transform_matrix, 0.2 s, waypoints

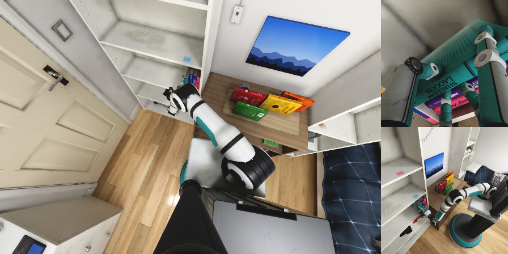R 667 337 62, 97 -22 -6, -22 -97 -4, 27, tips 0 -20 145, 81 -27 150, 11 19 147, -11 20 147, -56 -20 157. Base. Camera -1 199 904, 36 5 -93, 16 -99 0
matrix: 0.055 -0.223 0.973 0.667 -0.050 -0.974 -0.220 0.337 0.997 -0.037 -0.065 0.062; gripper: 0.027; thumb: 0.000 -0.020 0.145; index: 0.081 -0.027 0.150; middle: 0.011 0.019 0.147; ring: -0.011 0.020 0.147; little: -0.056 -0.020 0.157
base: 0.000 0.000 0.000

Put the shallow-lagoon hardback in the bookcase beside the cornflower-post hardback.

matrix: 0.049 -0.220 0.974 0.667 -0.050 -0.975 -0.218 0.336 0.998 -0.038 -0.058 0.060; gripper: 0.012; thumb: 0.000 0.006 0.128; index: 0.083 -0.024 0.150; middle: -0.002 -0.005 0.131; ring: -0.001 -0.004 0.132; little: -0.050 -0.011 0.157
